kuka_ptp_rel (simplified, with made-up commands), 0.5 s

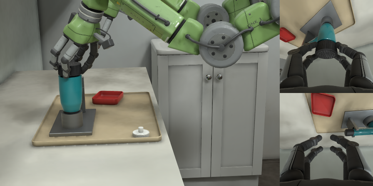R joints 4 -11 68 73 134 130 41, 577 -230 206, 44 -1 -90, 3 100 0, 21, tips 18 -19 146, 18 18 147, -18 18 147, -18 -18 147. L joints -13 14 34 78 149 122 28, 625 19 173, 39 -30 -87, 61 79 0, 44, tips 19 30 145, 18 -30 146, -18 -29 146, -18 29 146. Torso joints 708. Base. Camera 492 1083 384, -4 -96 -26, -100 5 -2

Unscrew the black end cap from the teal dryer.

R: PTP_REL {A1 -0.03, A2 0.13, A3 -0.08, A4 -0.11, A5 0.01, A6 -0.05, A7 0.05}
R: GRIP(21.0)
L: PTP_REL {A1 -12.47, A2 3.99, A3 -2.33, A4 -3.14, A5 -31.05, A6 3.74, A7 46.49}
L: GRIP(29.6)
